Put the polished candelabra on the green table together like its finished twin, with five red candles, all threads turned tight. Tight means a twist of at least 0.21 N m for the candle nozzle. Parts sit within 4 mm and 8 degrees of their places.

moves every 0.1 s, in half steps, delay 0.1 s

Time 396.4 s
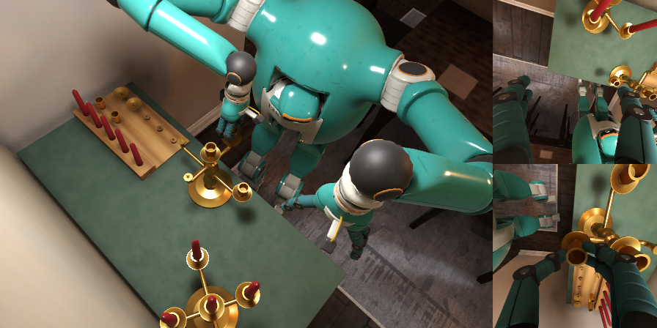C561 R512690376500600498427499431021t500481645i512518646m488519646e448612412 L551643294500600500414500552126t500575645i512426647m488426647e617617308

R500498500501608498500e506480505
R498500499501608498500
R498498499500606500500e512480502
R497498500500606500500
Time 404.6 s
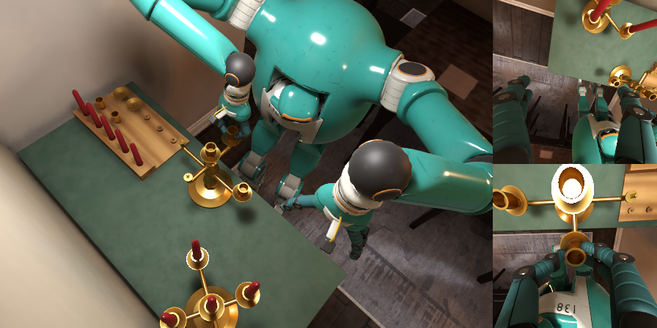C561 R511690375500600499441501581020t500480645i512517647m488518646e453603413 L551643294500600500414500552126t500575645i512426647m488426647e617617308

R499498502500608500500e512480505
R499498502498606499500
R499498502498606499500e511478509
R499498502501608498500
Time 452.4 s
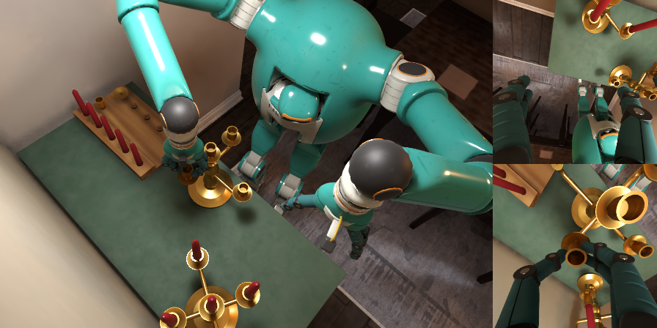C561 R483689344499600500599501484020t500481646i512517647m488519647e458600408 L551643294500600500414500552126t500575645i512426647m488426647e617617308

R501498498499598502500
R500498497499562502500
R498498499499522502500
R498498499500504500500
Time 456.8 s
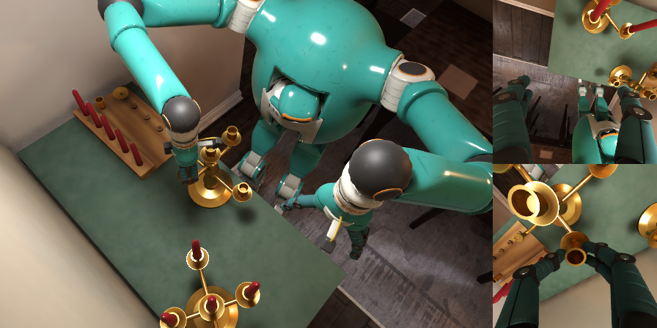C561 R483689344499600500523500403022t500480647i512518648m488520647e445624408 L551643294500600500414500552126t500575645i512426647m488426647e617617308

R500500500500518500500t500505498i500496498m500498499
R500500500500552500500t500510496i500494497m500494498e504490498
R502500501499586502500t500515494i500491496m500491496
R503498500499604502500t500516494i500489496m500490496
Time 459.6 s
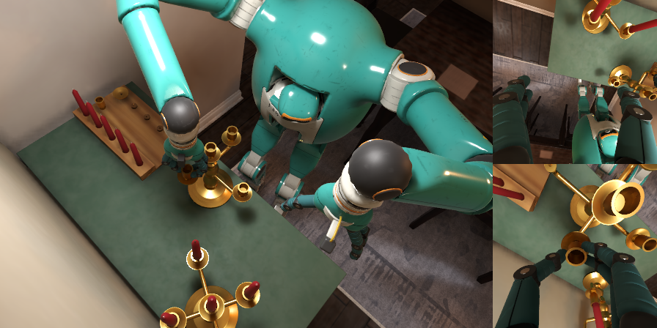C561 R483690344499600500597501474020t500481646i512518647m488519646e458601408 L551643294500600500414500552126t500575645i512426647m488426647e617617308

R502496501499600502500
R501496498500562500500
R500496500500522500500
hold
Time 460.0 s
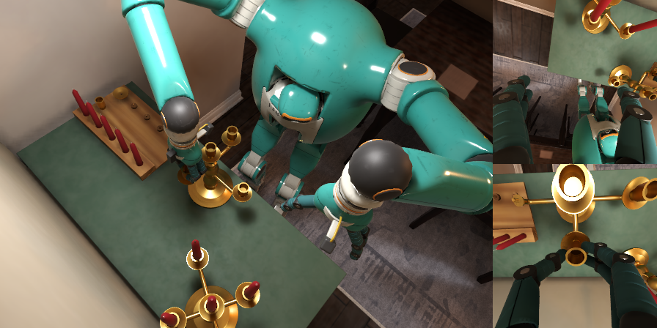C561 R483690344499600500574501432020t500481646i512517647m488519646e460598407 L551643294500600500414500552126t500575645i512426647m488426647e617617308

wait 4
R500494500
hold
hold
R500494500500496500500t500510497i500491497m500492498
R498494499500486500500t500503499i500497499m500497499
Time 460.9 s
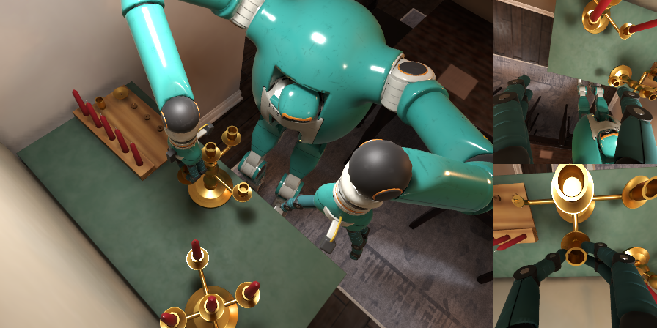C561 R483689344499600500574501433020t500481646i512518647m488519646e460598407 L551643294500600500414500552126t500575645i512426647m488426647e617617308

R498494499500452500500t500499500i500501500m500501500
R498496499501418498500t500498500i500502500m500502500
R500500500501404498500t500497500i500502500m500504500
R498502499501400498500t500497500i500503500m500504500e487518500
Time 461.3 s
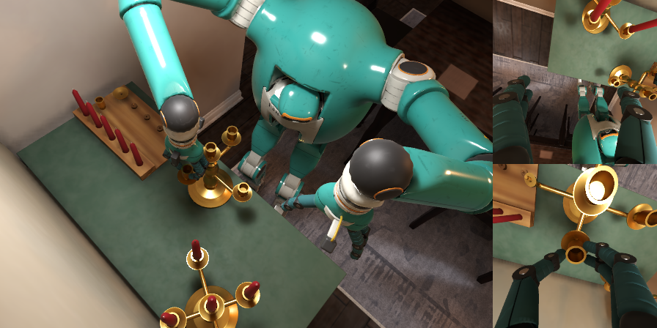C561 R483689344499600500598501479026t500478646i512521647m488521647e457601408 L551643294500600500414500552126t500575645i512426647m488426647e617617308

R500502500503398500500m500502500
R501500498501398498500t500498499i500502499
R501500498501400498500t500499499
R501502498500400500500
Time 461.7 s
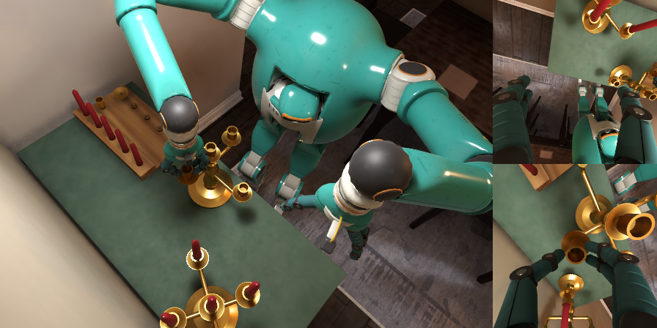C561 R483689343499600500590500545030t500476646i512523647m488523647e455605408 L551643294500600500414500552126t500575645i512426647m488426647e617617308

R501500498500398500500
R501500498501398498500e494512498
R501500498503400500500
R503500500500400500500
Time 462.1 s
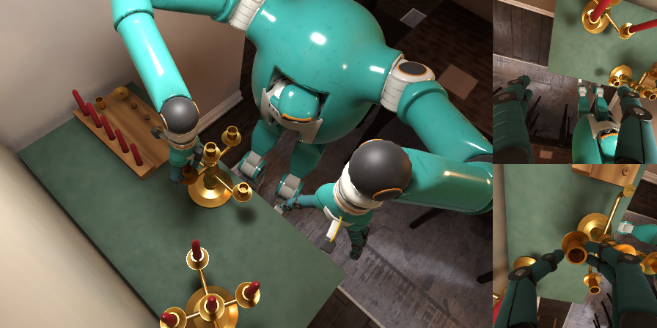C561 R483689343499600500525500597031t500475645i512523647m488523647e452609408 L551644294500600500414500552126t500575645i512426647m488426647e617618308

R503498500501400498500
R502500501501400498500
R500500500501398498500e496510499
R502500501501398498500
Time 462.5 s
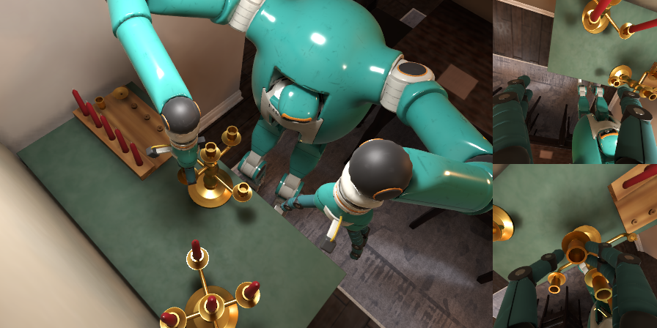C561 R483689343499600500451499587031t500475645i512523647m488523647e450613408 L551643294500600500414500552126t500575645i512426647m488426647e617617308

R503500500500400500500
R502502501500400500500
R502500501501400498500
R500500503503398500500e494512500
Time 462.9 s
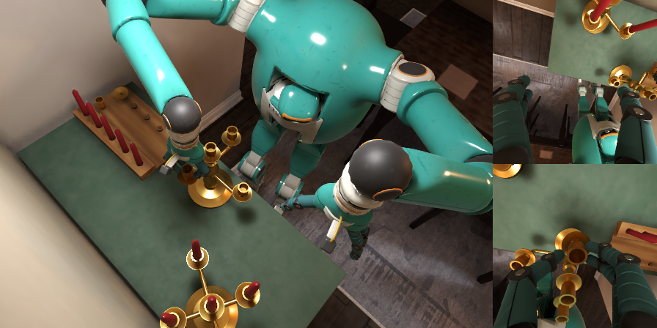C561 R484689343499600500405499530031t500475645i512523647m488523647e448617408 L551643294500600500414500552126t500575645i512426647m488426647e617617308

R499500502503398500500
R502500501501406498500
R500500500500442500500
R500500500500480500500
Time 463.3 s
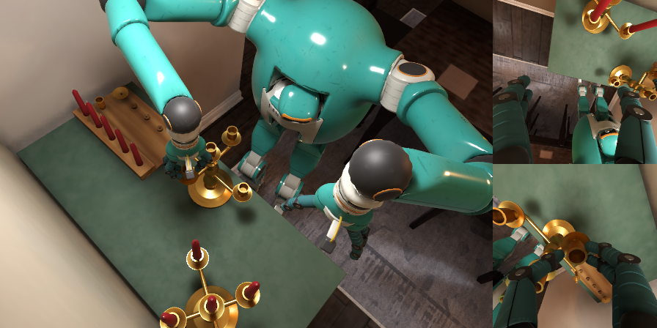C561 R483689344499600500405499468031t500475645i512523647m488523647e447619408 L551643294500600500414500552126t500575645i512426647m488426647e617618308

hold
hold
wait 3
R500502500
hold
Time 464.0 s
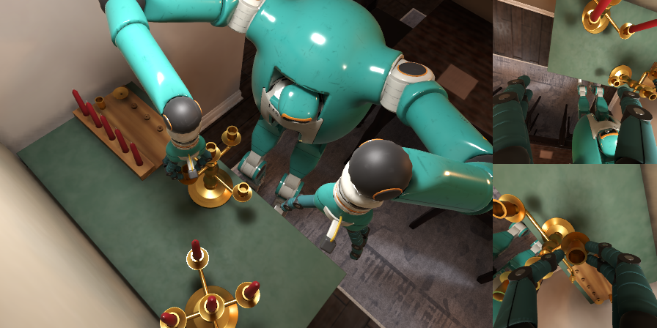C561 R484689344499600500406499466031t500475645i512523647m488523647e447619408 L551643294500600500414500552126t500575645i512426647m488426647e617617308

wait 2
Rt500505500i500495500m500495500
R500500500500502500500
R500500500500506500500i500495500m500495500
R500500500500516500500t500505500i500495500m500500499
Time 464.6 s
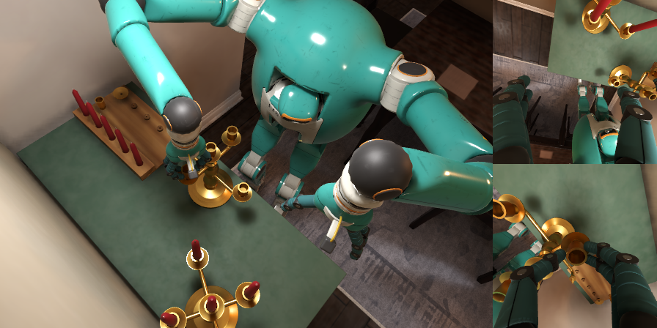C561 R484689344499600500406499467025t500479645i512520647m488521647e447619408 L551643294500600500414500552126t500575645i512426647m488426647e617617308

R500500500500550500500t500502499i500499499m500498499e506488500
R498500499499584502500t500506498i500496498m500493498
R498500499499600502500t500508497i500493498m500490498
R498500499497602500500m500492498e507486498
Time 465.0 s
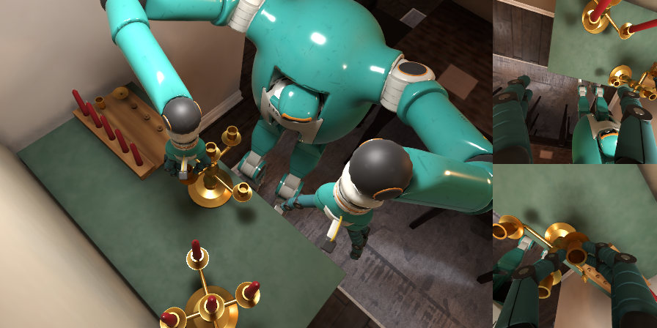C561 R483689343499600500401499512022t500480645i512518646m488520646e448617408 L551643294500600500414500552126t500575645i512426647m488426647e617617308

R498500499497602500500t500509497
R500500500499602502500i500494498
R500500500499604502500e507484501
R498500499499604502500
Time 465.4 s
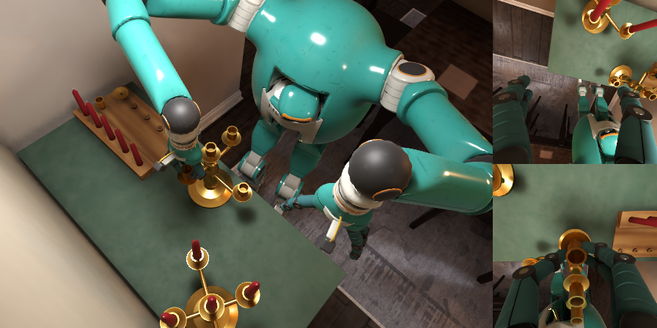C561 R483689343499600500437499578021t500481645i512518647m488520647e450614408 L551643294500600500414500552126t500575645i512426647m488426647e617617308

R499498502499602502500
R499498502499602502500e509480502
R499500502497604500500
R499500502497604500500
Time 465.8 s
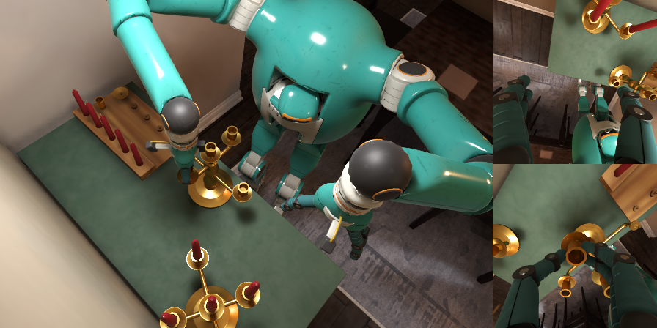C561 R483689343499600500510500600021t500481645i512518646m488519647e452610408 L551644294500600500414500552126t500575645i512426647m488426647e617618308

R499498502500602500500e510482501
R500498503500602500500
R500500503499602502500
R500500503499596502500e515478497
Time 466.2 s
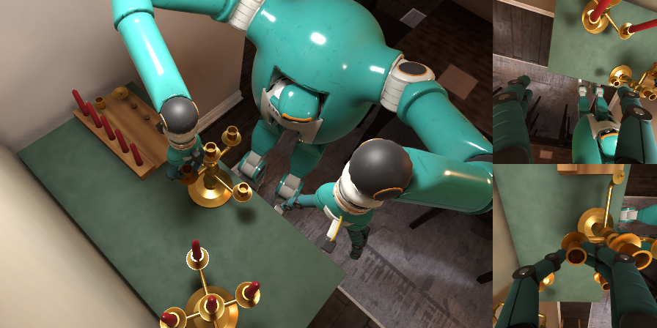C561 R482689344499600500577501564021t500480645i512518646m488519647e453607408 L551643294500600500414500552126t500575645i512426647m488426647e617617308

R502498501499560502500
R500498500500522500500
Rm500492498
Rt500511496i500494498
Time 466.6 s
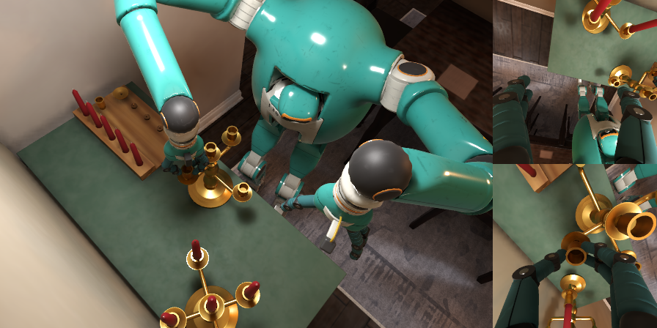C561 R482689344499600500595501532021t500480645i512517646m488520647e455604408 L551643294500600500414500552126t500575645i512426647m488426647e617617308

Rt500516494i500490497m500488496
Rt500525488i500482493m500480492
R500498500500502500500t500531483i500477490m500474489
R502498501500508500500t500531482i500477489
R502498501499512502500t500532482i500477489m500473488
R503498500499520502500
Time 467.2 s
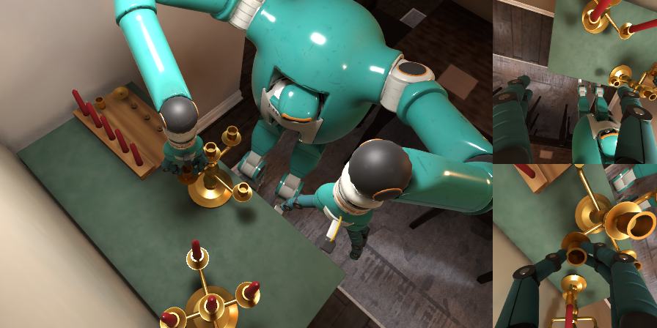C561 R482689344499600500596501529018t500482645i512516646m488519646e455604408 L551643294500600500414500552126t500575645i512426647m488426647e617617308

R501498498500526500500t500531483
R501498498500530500500
R501498498499530502500
R502498501499530502500
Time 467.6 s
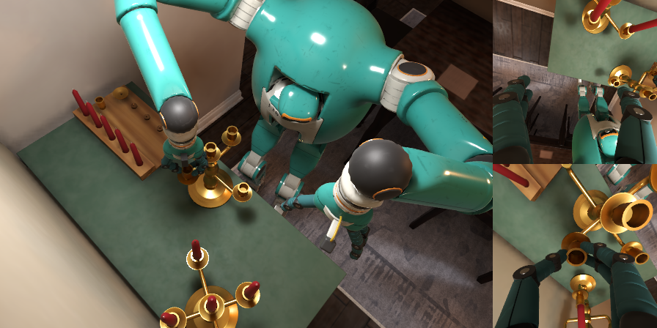C561 R482689344499600500599501510018t500482645i512516646m488519646e456603408 L551643294500600500414500552126t500575645i512426647m488426647e617617308

R500498500500532500500
R501498498500532500500
R501498498500530500500
R501498498499530502500
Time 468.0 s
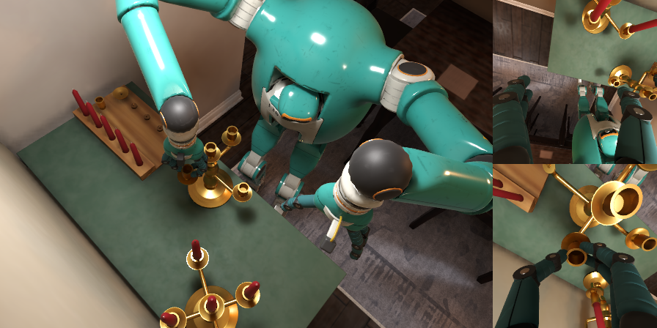C561 R483689344499600500599501487018t500482645i512515646m488519646e457602408 L551643294500600500414500552126t500575645i512426647m488426647e617617308

R501498498499532502500
R501498498500532500500
R500498497500530500500i500480491
R500498497500522500500
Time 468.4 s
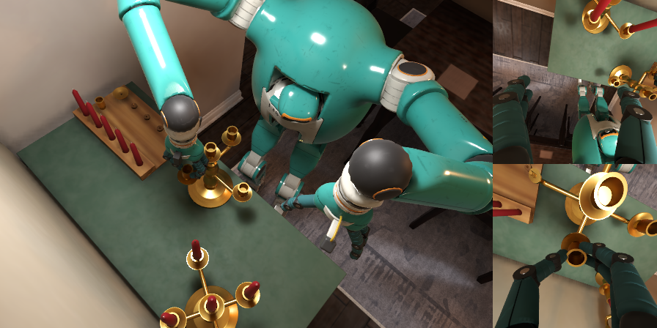C561 R483689345499600500594501466017t500482645i512514645m488519646e458601408 L551643294500600500414500552126t500575645i512426647m488426647e617617308

R500498497499516502500
R500498497499514502500
R498498496500512500500
R498498496500512500500
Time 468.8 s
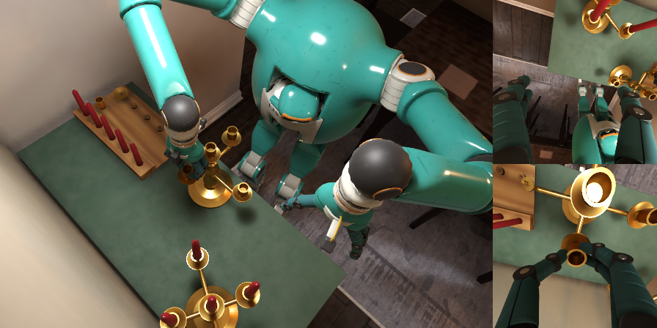C561 R483689345499600500590501455017t500482645i512514645m488519646e458600408 L551643294500600500414500552126t500575645i512426647m488426647e617617308

R500500500500498500500
hold
hold
hold
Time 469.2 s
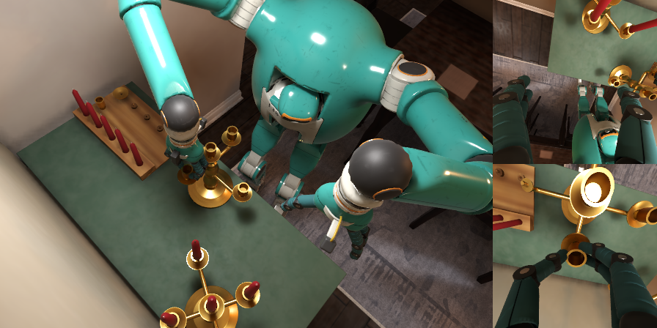C561 R483689345499600500590501456018t500482645i512514645m488520647e458600408 L551643294500600500414500552126t500575645i512426647m488426647e617617308

hold
Rt500521490i500488495m500481493
Rt500505498i500497499m500495499
Rt500499500i500501500m500501500
Rt500498500i500502500m500502500
Rt500497500i500503500m500503500
Rt500495500i500507500m500504500
Rt500486500i500519500m500513499
Rt500481501i500528500m500518500
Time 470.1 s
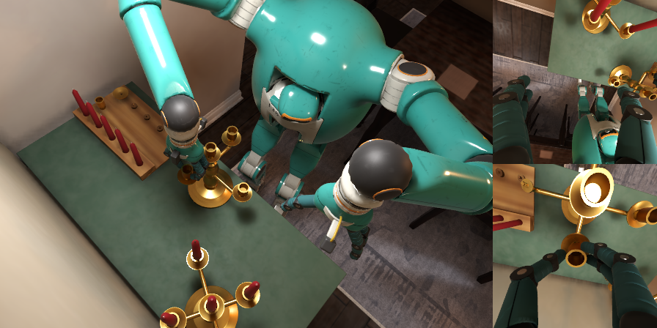C561 R483689345499600500590501456029t500476645i512520646m488525647e458600408 L551643294500600500414500552126t500575645i512426647m488426647e617617308

Ri500519500m500514500
R500500500t500491500i500509500
hold
hold
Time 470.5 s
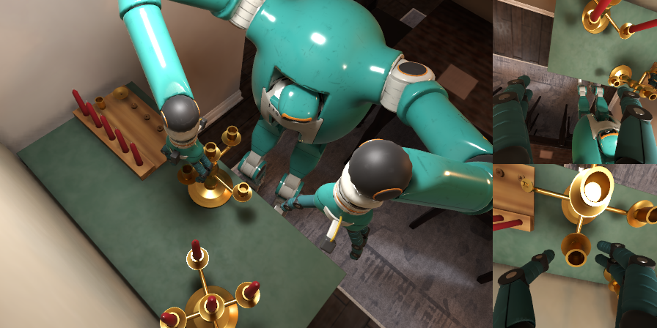C561 R483689345499600500590501456065t500458646i512541646m488540647e458600408 L551643294500600500414500552126t500575645i512426647m488426647e617617308

R500494500
R500472500
R497454503
R487458518500498500500
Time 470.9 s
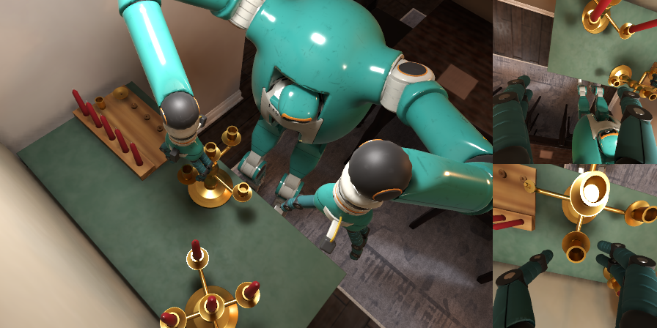C561 R483684345499600500590501455066t500458646i512541646m488541647e458598410 L551643294500600500414500552126t500575645i512426647m488426647e617617308

R473474535500494500500
R456492559498492499500
R443506577500490497500
R439518585501490498500
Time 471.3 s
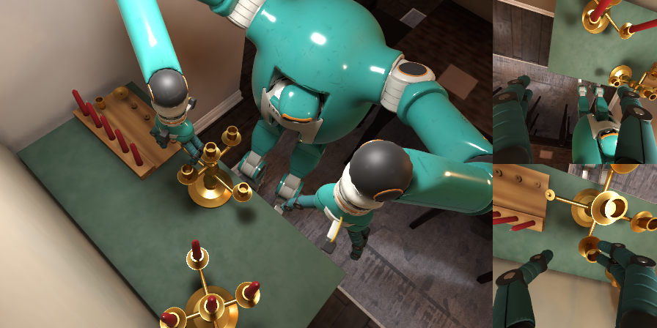C561 R474681357500600499592500461066t500458646i512541646m488541647e451599425 L551643294500600500414500552126t500575645i512426647m488426647e617617308

R442528585500488500500
R445534584500488500500
R445538582501488498500
R445544582501486498500
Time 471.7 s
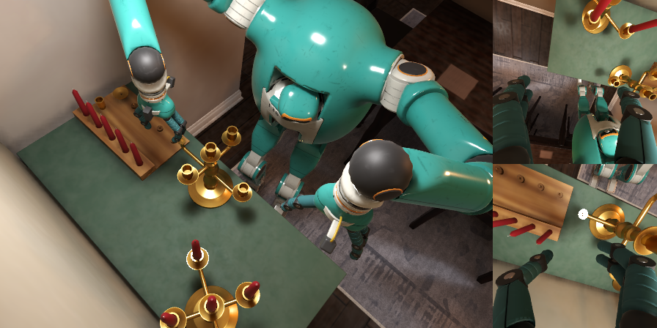C561 R462687373500600499595499468066t500458646i512541646m488541647e445604440 L551643294500600500414500552126t500575645i512426647m488426647e617617308

R448548581500486500500e479558587
R449548580500486500500e486558588
R447550578500486500500
R450552578500486500500
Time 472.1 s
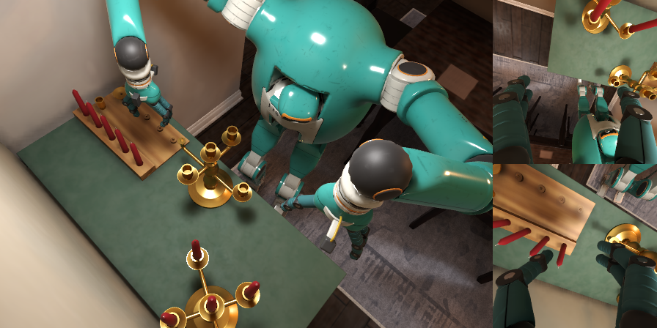C561 R449699393501600499598499480066t500458646i512541646m488541647e441618464 L551643294500600500414500552126t500575645i512426647m488426647e617617308

R451554577502486501500
R451552577502486501500
R450554578500486500500
R450554578500486500500
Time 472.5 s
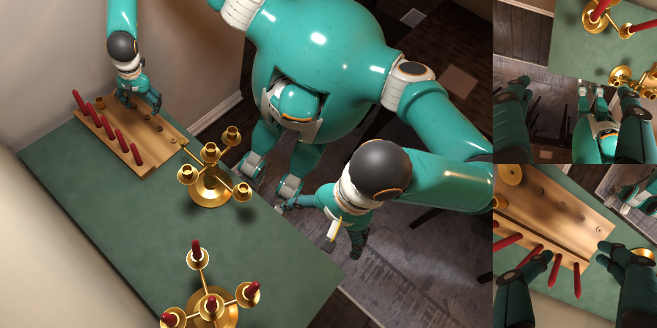C561 R438711410501600500600499490066t500458646i512541646m488541647e444625480 L551643294500600500414500552126t500575645i512426647m488426647e617617308

R449552577500488500500
R449552577501488498500
R447550578500488500500e518500528
R444548579500488500500
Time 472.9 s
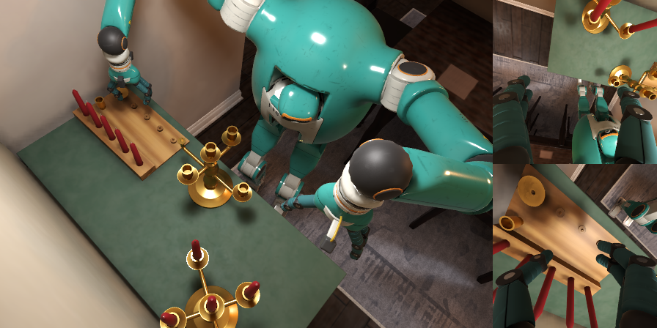C561 R426723427502600500600498500066t500458646i512541646m488541647e448627488 L551643294500600500414500552126t500575645i512426647m488426647e617617308

R444546579500490500500
R443542577500492500500
R447540573502492501500
R457536555
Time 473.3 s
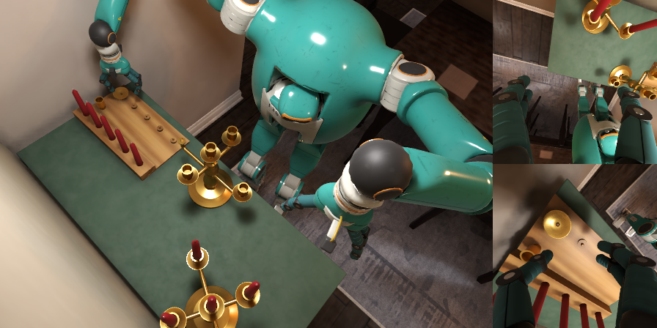C561 R414732444502600500600498507066t500458646i512541646m488541647e449627490 L551643294500600500414500552126t500575645i512426647m488426647e617617308

R469528537
R486514517499498502500
hold
R500498500500500500500
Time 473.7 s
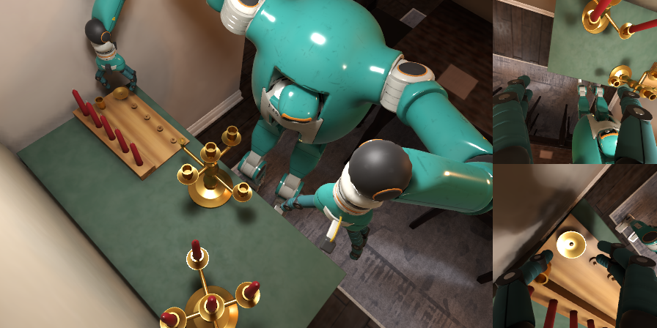C561 R410736449502600500600498508066t500458646i512541646m488541647e448627489 L551643294500600500414500552126t500575645i512426647m488426647e617617308

hold
hold
hold
R494516498
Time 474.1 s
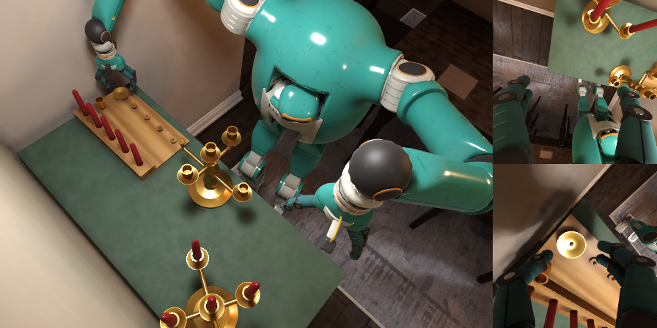C561 R410736449502600500600498508066t500458646i512541646m488541647e448627488 L551643294500600500414500552126t500575645i512426647m488426647e617617308

R487532497
R488542498
R496540499
R502524501
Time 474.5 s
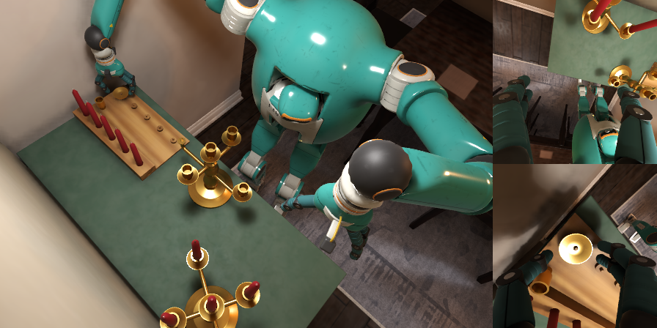C561 R408744448502600500600498508066t500458646i512541646m488541647e443629481 L551643294500600500414500552126t500575645i512426647m488426647e617617308

R502508501500500500500
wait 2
Rt500504500i500496500m500496500
Rt500505500i500495500m500495500
Rt500505500i500495500m500495500
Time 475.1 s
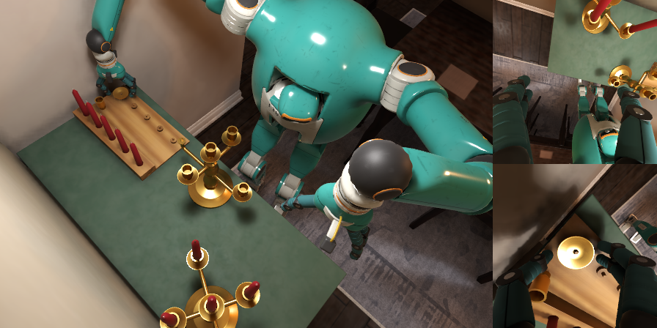C561 R408745448502600500600498508063t500460646i512540646m488539647e443629480 L551643294500600500414500552126t500575645i512426647m488426647e617617308

Rt500505500i500495500m500495500
Rt500505500i500495500m500495500
Rt500505500i500495500m500495500
Rt500505500i500495500m500499500
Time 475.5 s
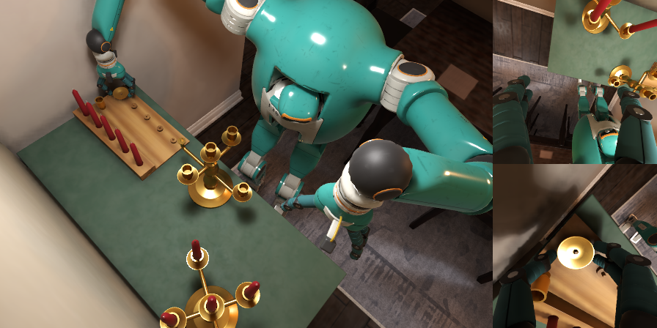C561 R408745448502600500600498508051t500466646i512534646m488534647e443629480 L551643294500600500414500552126t500575645i512426647m488426647e617617308

Rt500502499i500499500m500498499
Rt500504499i500498500m500496499
hold
Ri500497500
hold
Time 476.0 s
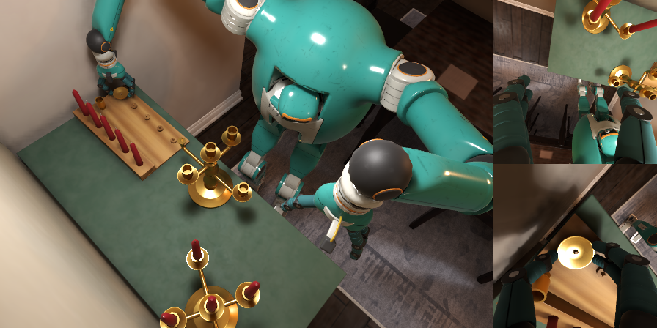C561 R408745448502600500600498508050t500467645i512534647m488533646e443629480 L551643294500600500414500552126t500575645i512426647m488426647e617617308

hold
R500488500
R500476500
R500470500
R500472500
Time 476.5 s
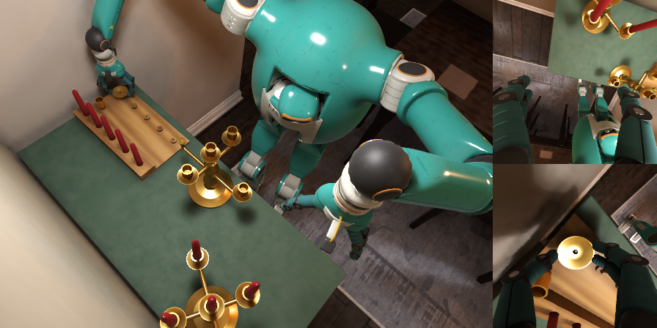C561 R408742448502600500600498508050t500467645i512533647m488533646e445628484 L551643294500600500414500552126t500575645i512426647m488426647e617617308

R500484500
hold
hold
R501498496501490498500
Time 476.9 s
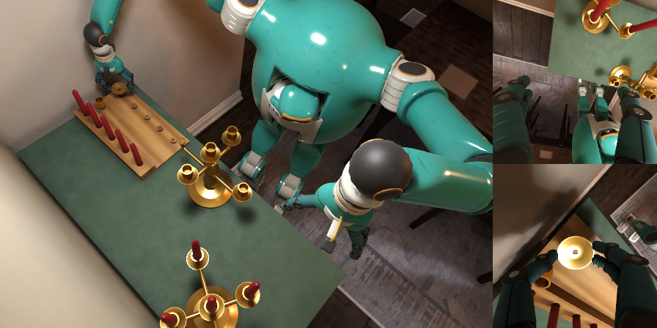C561 R408739449502600500600498508050t500467645i512533647m488533646e446628485 L551643294500600500414500552126t500575645i512426647m488426647e617617308

R505496494503482500500
R513496487503474500500
R522496480503468500500
R527496473503464500500
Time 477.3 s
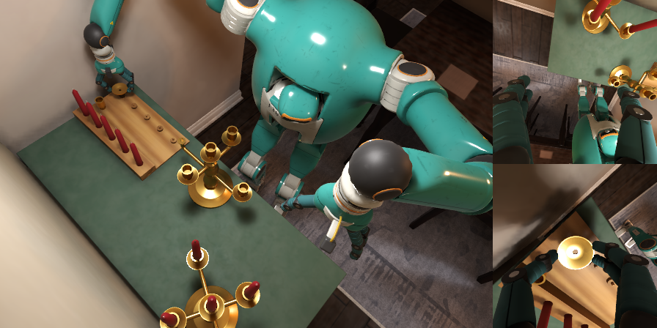C561 R410738447502600502597497523050t500467645i512533647m488533646e446627485 L551643294500600500414500552126t500575645i512426647m488426647e617617308

R529496469502462501500
R530496468500462500500
R531494469500464500500
R530492468500464500500
